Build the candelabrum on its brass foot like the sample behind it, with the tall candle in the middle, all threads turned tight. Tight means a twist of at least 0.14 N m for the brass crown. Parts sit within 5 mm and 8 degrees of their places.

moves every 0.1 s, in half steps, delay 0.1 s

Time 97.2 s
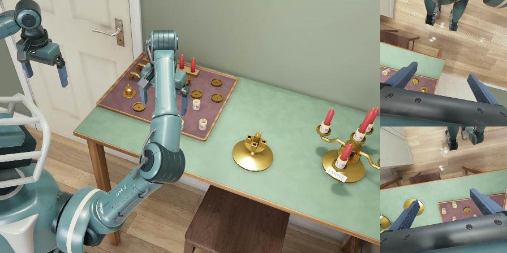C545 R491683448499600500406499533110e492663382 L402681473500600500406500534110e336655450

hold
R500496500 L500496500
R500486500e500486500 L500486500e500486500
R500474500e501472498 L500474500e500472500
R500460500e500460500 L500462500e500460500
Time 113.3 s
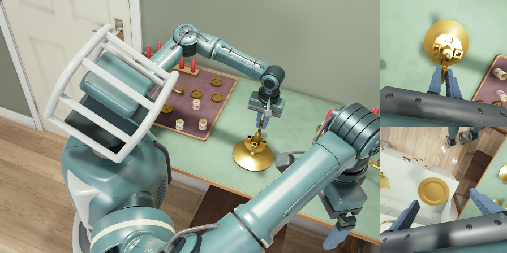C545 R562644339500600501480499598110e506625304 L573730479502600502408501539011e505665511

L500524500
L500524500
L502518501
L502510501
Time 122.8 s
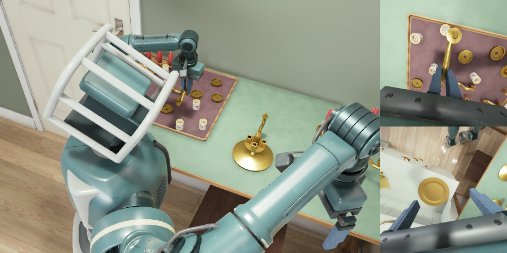C545 R562644339500600501480499598110e506625304 L510728522500600500411500545011e436688529

L547492456498538499500
L548492457500538500500
L548492457500540500500
L547492456500540500500
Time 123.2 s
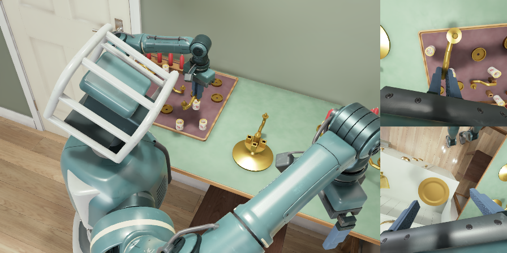C545 R562644339500600501480499598110e506625304 L518727514501600500424501565011e447686531

L545492457500540500500
L545492457500540500500
L547492456500538500500e561484495
L547492456500538500500
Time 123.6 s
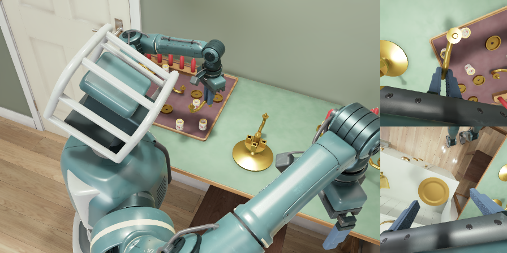C545 R562644339500600501480499598110e506625304 L529725504501600500450500586011e460684532

L547492456498540499500
L547492456498540499500
L547492456500538500500
L547492456500538500500
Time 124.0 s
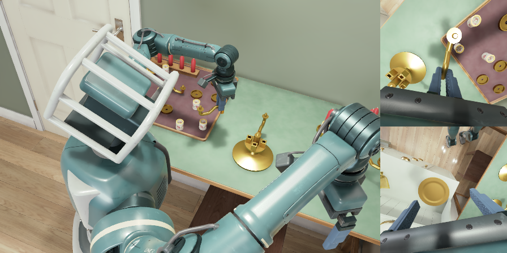C545 R562644339500600501480499598110e506625304 L539724494501600500476501597011e473681530

L547492456500540500500
L547492456500540500500
L547492456500538500500
L547492456500538500500
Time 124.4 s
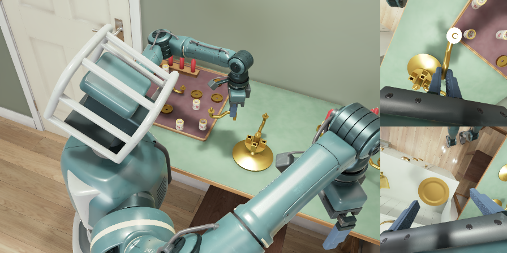C545 R562644339500600501480499598110e506625304 L549722485501600500505500600011e486680526

L548492457500540500500e553486470
L541492462500536500500
L532494470498528499500
L520496480498516499500
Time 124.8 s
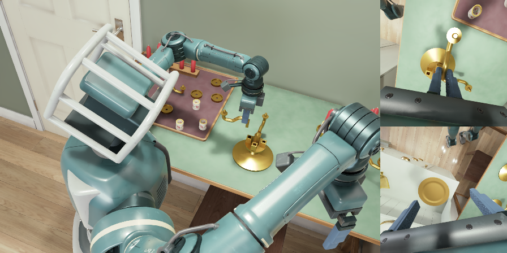C545 R562644339500600501480499598110e506625304 L559721476500600500532500595011e497677520

L509498492500508500500
hold
hold
L499508502
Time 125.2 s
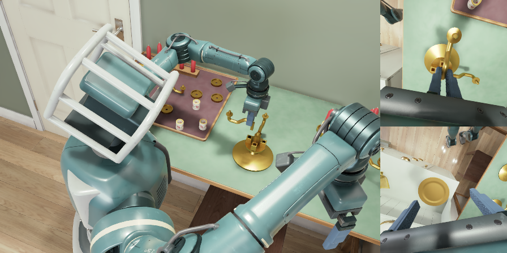C545 R562644339500600501480499598110e506625304 L562720474501600499540501592011e500677518

L499518502
L499532502
L500538500502500501500
L500534500
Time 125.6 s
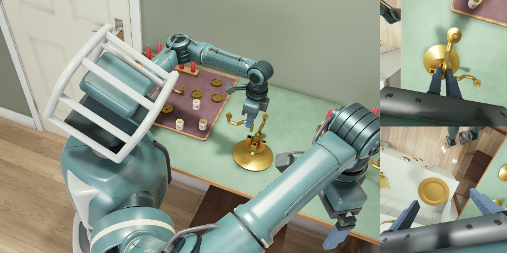C545 R562644339500600501480499598110e506625304 L561724474501600499539501592011e500679518

L500524500
L500518500
L500516500
L500520500
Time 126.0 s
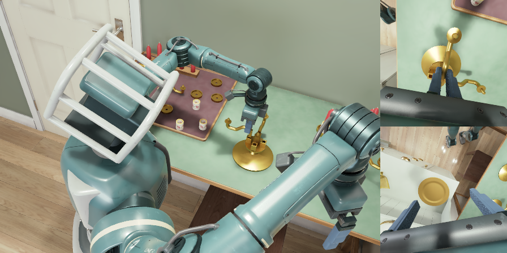C545 R562644339500600501480499598110e506625304 L562730474500600500540500592011e500681518

L500528500
L500524500
L500518500
L500510500
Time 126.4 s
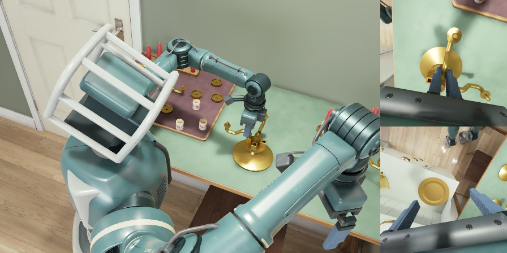C545 R562644339500600501480499598110e506625304 L561735474500600500539500592011e500683519

hold
hold
L500502500500500500513
hold
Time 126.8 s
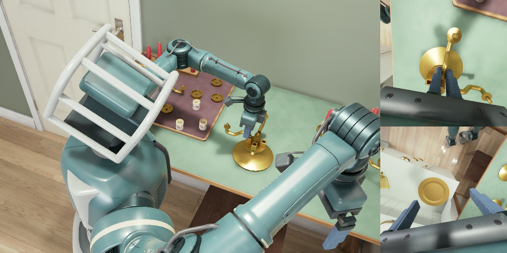C545 R562644339500600501480499598110e506625304 L561736474500600500539500592011e500684519

hold
hold
L500492500
L500480500
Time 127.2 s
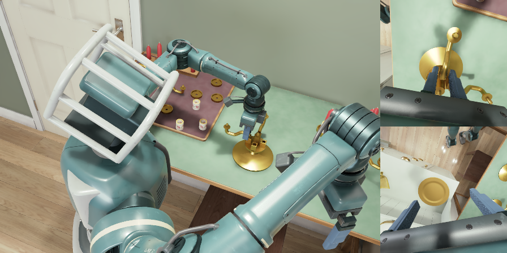C545 R562644339500600501480499598110e506625304 L561736474500600500539500592024e500684519

L495458506
L487436515e486470507
L470428535500500500508
L450440557
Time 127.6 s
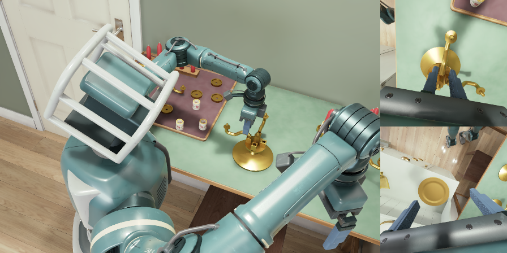C545 R562644339500600501480499598110e506625304 L560728475500600500539500592024e499681519

L434462575
L428480583499498502500
L426494584
L428504583502498501500
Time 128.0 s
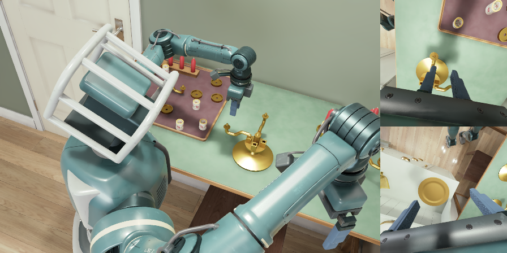C545 R562644339500600501480499598110e507625304 L548719489501600500539500592032e483679527

L426510584
L426512584
L426516584
L428518583500498503500
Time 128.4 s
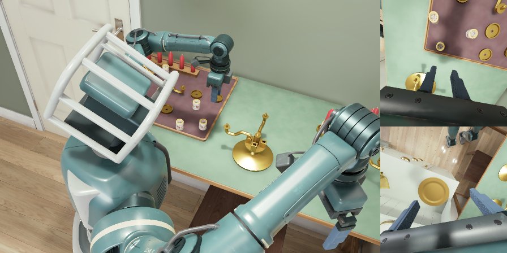C545 R562644339500600501480499598110e507625304 L532721507501600500538500592032e463683532

L428518583
L428518583
L428518583
L428518583500498500500e425514482
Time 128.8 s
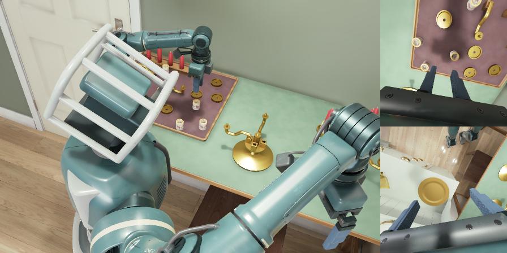C545 R562644339500600501480499598110e507625304 L517724524500600500537500593032e444686531

Re500502503 L428518583e434516482
L428518583502498501500e439518479
L428516583
L429518581
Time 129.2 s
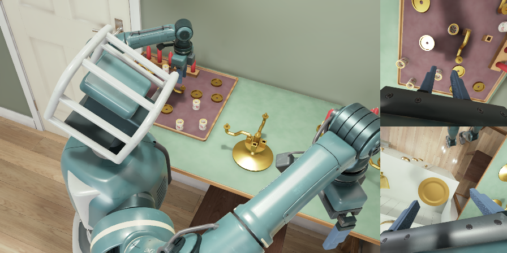C545 R562644339500600501480499598110e506625304 L501728542500600500536500593032e429690527

L428518583
L426518584503498500500
L428518583
L426518584502498501500e482506490
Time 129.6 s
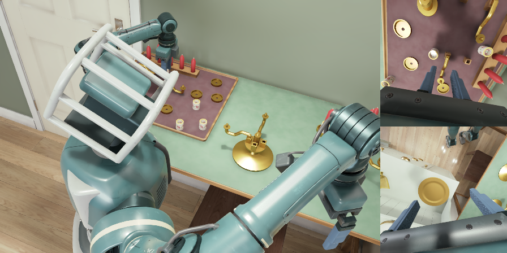C545 R562644339500600501480499598110e506625304 L486732559500600501536499593032e421690523

L428518583
L428518583
L430516580
L435514574500498500500
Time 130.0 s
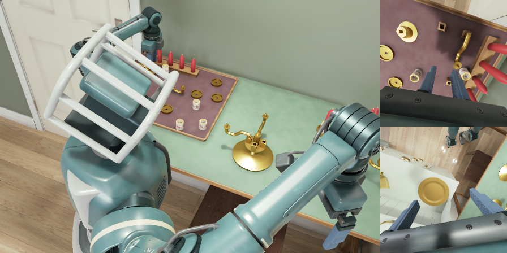C545 R562644339500600501480499598110e506625304 L471736576499600501535499594032e419691522

L448512563
L465510543
L482506524
L495502509503500500500
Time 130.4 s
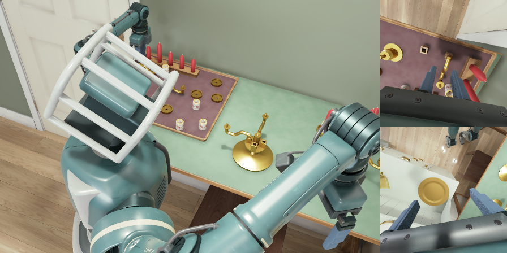C545 R562644339500600501480499598110e506625304 L459738589499600500534500594032e422690523

hold
hold
L500510500
L500524500
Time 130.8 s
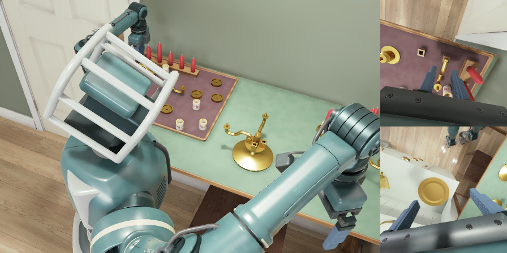C545 R562644339500600501480499598110e506625304 L458739590499600502534499594032e422690523

L500542500
L502554501e500512497
L500550500
L500534500
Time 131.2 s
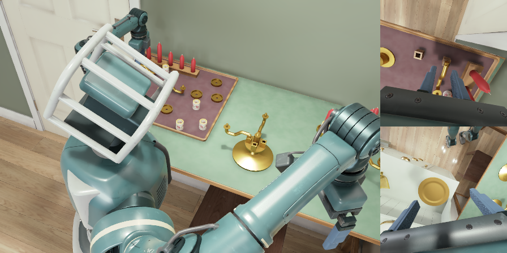C545 R562644339500600501480499598110e506625304 L458746590499600502534499594032e422691523

L500516500
hold
hold
L500500500500500500468
